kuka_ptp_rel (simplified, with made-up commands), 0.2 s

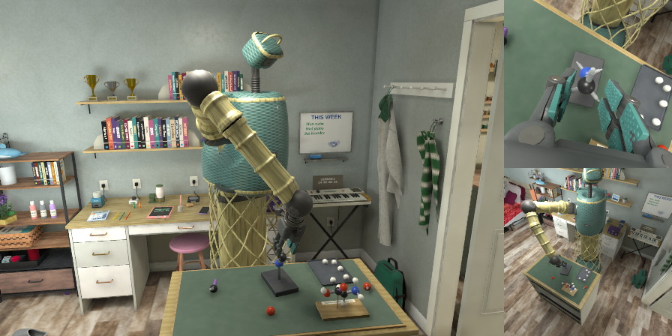R joints 119 26 27 105 142 58 41, 613 -190 185, -47 7 -88, 14 99 1, 44. Torso joints 813. Camera 1572 -811 769, -86 44 -25, 46 89 -1

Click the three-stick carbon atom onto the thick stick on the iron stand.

PTP_REL {A1 1.27, A2 -1.34, A3 -1.63, A4 1.26, A5 -2.57, A6 -4.93, A7 2.13}
GRIP(39.3)
